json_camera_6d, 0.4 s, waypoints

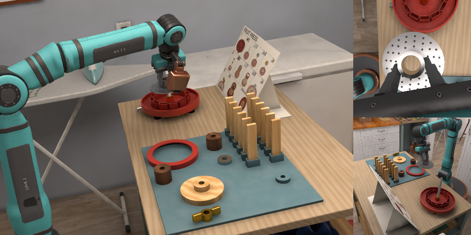R -32 -130 1679, -5 70 71, 91 -26 32, 47. Base. Camera 820, -11 -90 -43
{"arm": {"position": [-0.032, -0.130, 1.679], "rotation": [-0.406, -0.667, 0.625, 0.912, -0.260, 0.316], "gripper": 0.047}, "base": [0.000, 0.000, 0.000]}

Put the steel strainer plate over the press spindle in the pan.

{"arm": {"position": [-0.050, -0.245, 1.827], "rotation": [-0.400, -0.672, 0.623, 0.915, -0.261, 0.306], "gripper": 0.037}, "base": [0.000, 0.000, 0.000]}
